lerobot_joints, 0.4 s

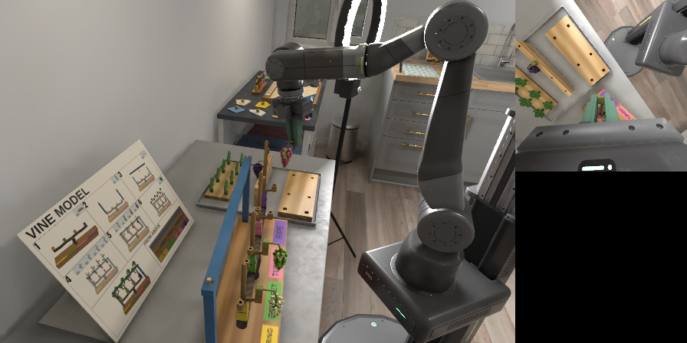R joints 45 21 80 -2 90 113, 300 -344 277, -15 10 -98, -36 92 15, 12. Torso joints 408. Base. Camera 742 434 692, -34 -79 -51, -93 37 4
{"j1.pos": 45.2, "j2.pos": 20.7, "j3.pos": 79.5, "j4.pos": -1.9, "j5.pos": 89.8, "j6.pos": 113.2, "grip.pos": 11, "t1.pos": 408.0, "forward.pos": 0.0, "left.pos": 0.0, "turn_left.pos": 0.0}

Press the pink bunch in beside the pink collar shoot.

{"j1.pos": 38.6, "j2.pos": 11.9, "j3.pos": 87.4, "j4.pos": 0.4, "j5.pos": 83.5, "j6.pos": 84.0, "grip.pos": 0, "t1.pos": 408.0, "forward.pos": -0.2, "left.pos": 0.0, "turn_left.pos": 0.0}
